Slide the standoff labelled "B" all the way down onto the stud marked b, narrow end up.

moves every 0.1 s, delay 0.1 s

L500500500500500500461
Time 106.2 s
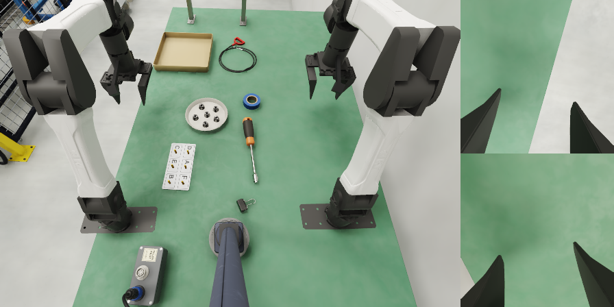C561 R572632374500600497400499496075 L424636370500600498400500497075

L505500500501499500500
L513501501502497501500
L526502501503494501500
L540503502505491502500
L551504502507489502500
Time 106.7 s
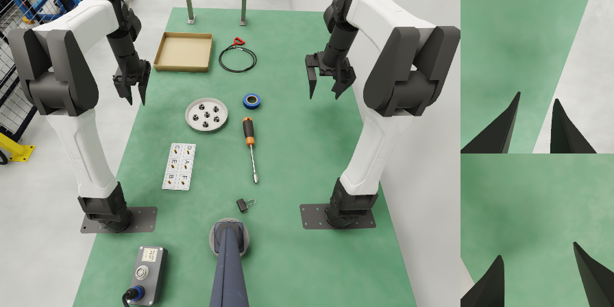C561 R572632374500600497400499496075 L431637371499600500400499491036

L555505502507487502500
L556506502507487502500
L556506504507487502500
L558507504507487502500
L557507503506487503500
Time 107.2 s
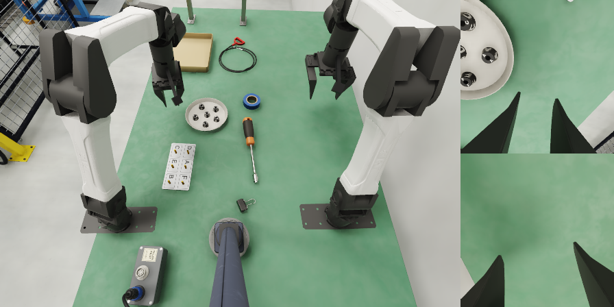C561 R572632374500600497400499496075 L459640373495599512405499470036

L557507502506488503500
L555507502506488502500
L548509501505489502500
L539511501504491502500
L526513500503495502500
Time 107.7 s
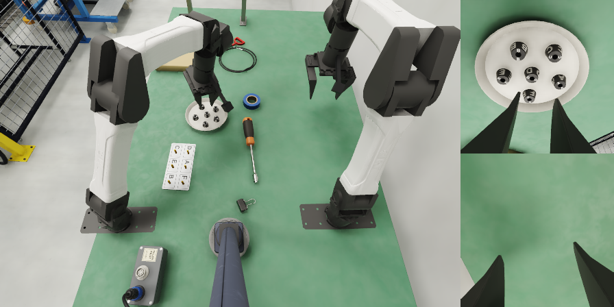C561 R572632374500600497400499496075 L485643374488597520413500450036

L513513499
L504511498500499501500
hold
L499504500
hold
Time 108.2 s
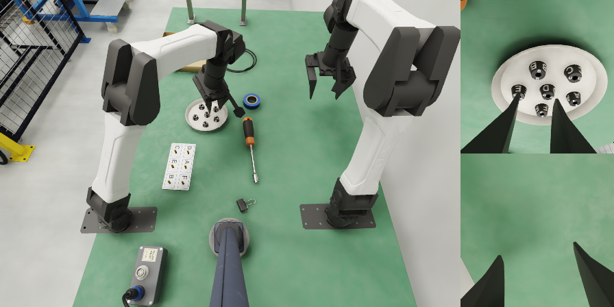C561 R572632374500600497400499496075 L490647374486597522415500447036

hold
L501504499500500499500
L502506498501500496500
L502509496502500494500
L503510495503500493500
L503509496503500494500
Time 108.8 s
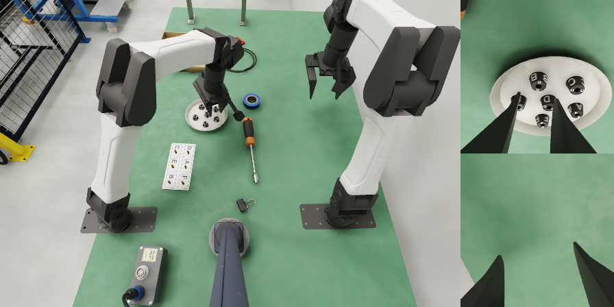C561 R572632374500600497400499496075 L491651373491597523415505447036

L502507498502500496500
L500506500
L500505500
L500503500
hold
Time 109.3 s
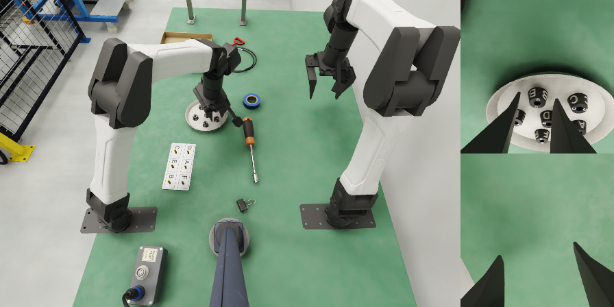C561 R572632374500600497400499496075 L492655372495597525415509448036

hold
L499499500500499499480
hold
hold
L500499500500500499494
hold
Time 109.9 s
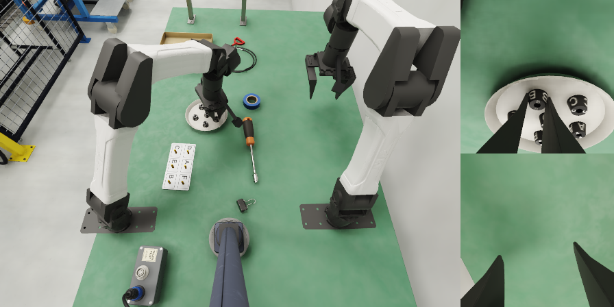C561 R572632374500600497400499496075 L491655372495597525416510447019

L501494501
L501486501
L498475497501500499500
L493466489
L486468477501500500500
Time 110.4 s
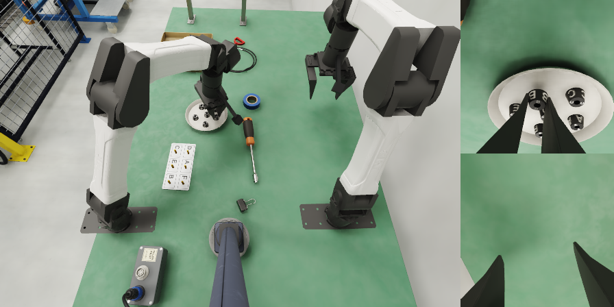C561 R572632374500600497400499496075 L491651371496597525415510448019

L479478464
L474491455
L472498451
L472500452
L472501453500500500500
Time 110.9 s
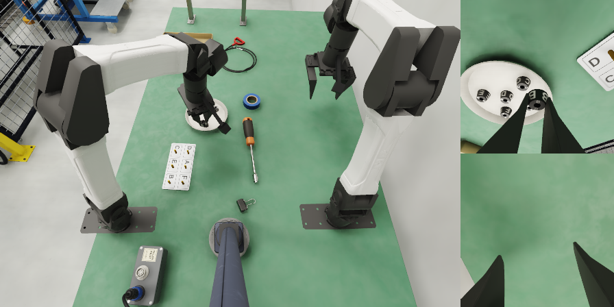C561 R572632374500600497400499496075 L481642354496597525415510448019

L472502453
L473502453500500500500
L474502455
L475501456
L476502460
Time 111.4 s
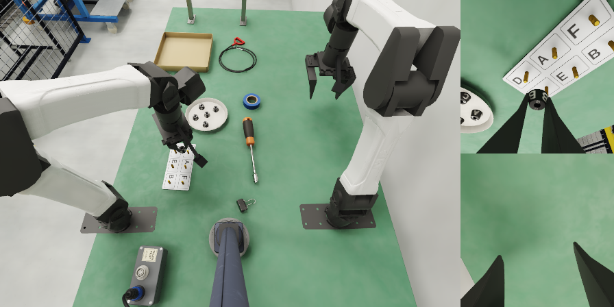C561 R572632374500600497400499496075 L468642330495597524415509448019

L480502467
L484505474
L488508480
L492510488
L497509495
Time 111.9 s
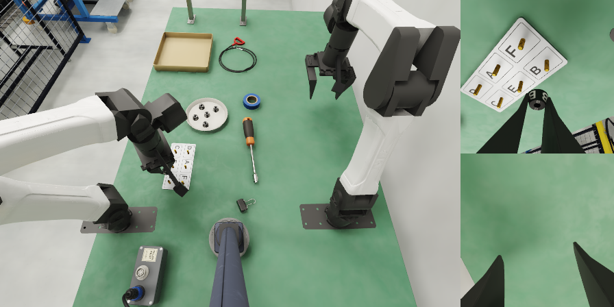C561 R572632374500600497400499496075 L459643314495597524415509447019

L500507500
hold
hold
L499501499500500501500
L500503498499500501500
L502506497498500501500
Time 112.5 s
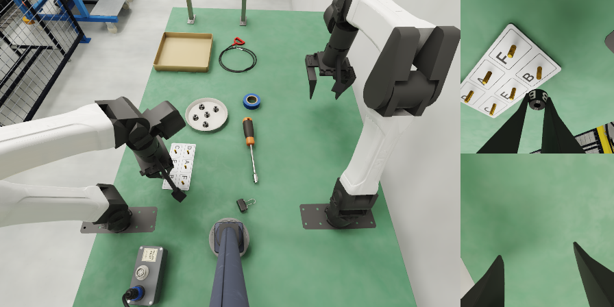C561 R572632374500600497400499496075 L459646313495597525415509448019

L503507497498500501500
L502507496498500501500
L502507497
L501506497
L501505498
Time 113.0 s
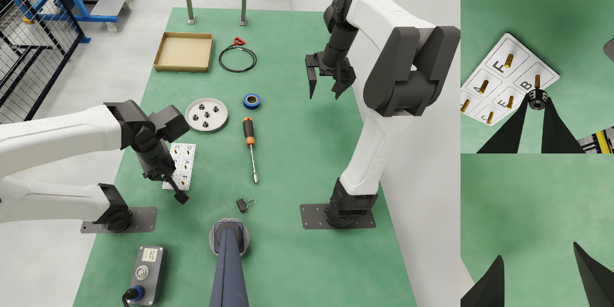C561 R572632374500600497400499496075 L460649311494597522415507447019

hold
L500503499
hold
hold
hold
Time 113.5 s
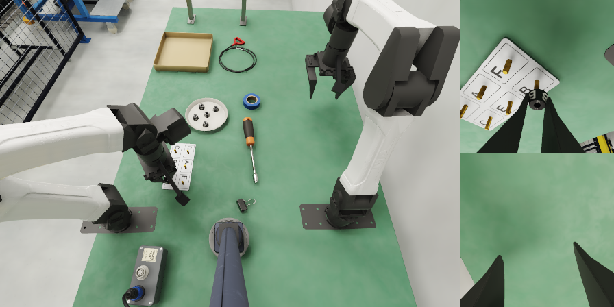C561 R572632374500600497400499496075 L460650311494597522415507447019

L502501500
L502501499500500499500
L502501499
L501502500
L501503500
L501503499
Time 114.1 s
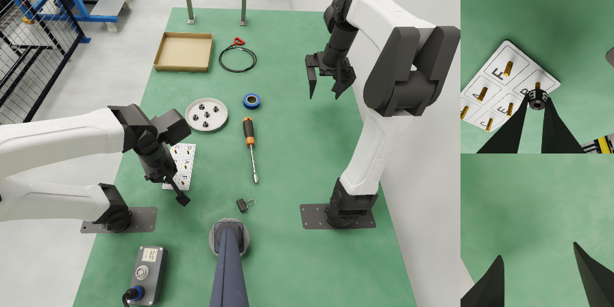C561 R572632374500600497400499496075 L460650311495597522415507447019

L500503500
hold
L500503499
L501503499
L500503499
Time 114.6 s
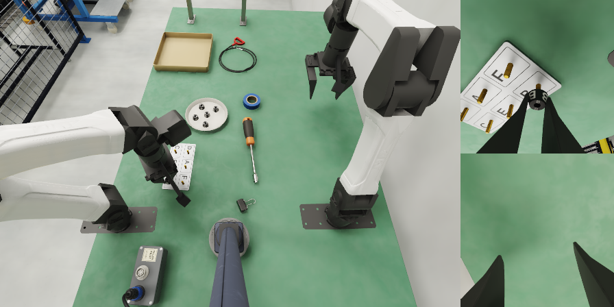C561 R572632374500600497400499496075 L460651311495597522415508448019

hold
hold
hold
L500504500
L501507500
L501508499
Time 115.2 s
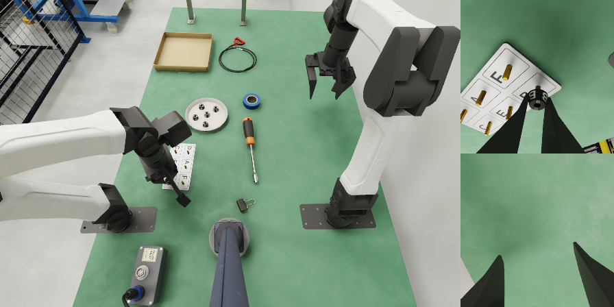C561 R572632374500600497400499496075 L460652311495597522415507447019

L500508500
L500507500
L501506499
L501505499
hold
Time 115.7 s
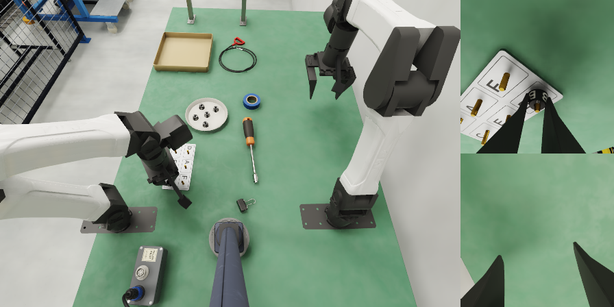C561 R572632374500600497400499496075 L460655311495597522415507447019

L500504500
hold
hold
L501504499499500500513
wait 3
L501499500
L502493501501500498500
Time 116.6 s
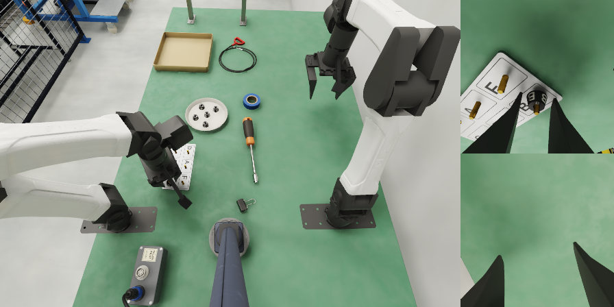C561 R572632374500600497400499496075 L460656311494598521415507447032

L503482501
L504470502
L503462502
L501458500
L500463498
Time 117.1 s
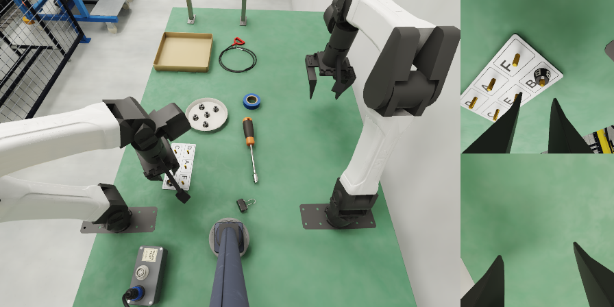C561 R572632374500600497400499496075 L461644311496597522415509447032

L499472498
L499484498
L500492498
hold
hold
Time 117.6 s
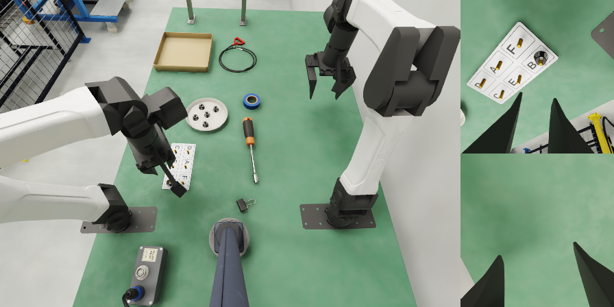C561 R572632374500600497400499496075 L461635311495597522415508447032

hold
hold
hold
hold
hold
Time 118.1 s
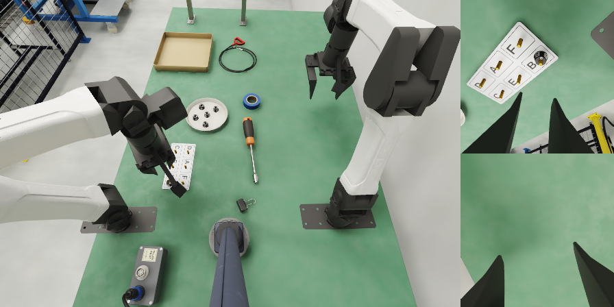C561 R572632374500600497400499496075 L461635311495597522415508447032

hold
hold
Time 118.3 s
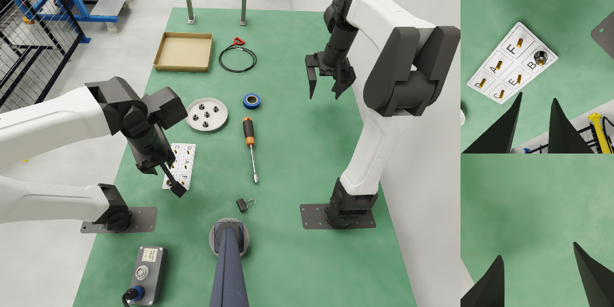C561 R572632374500600497400499496075 L461635311495597522415508447032

hold
L501498500
done
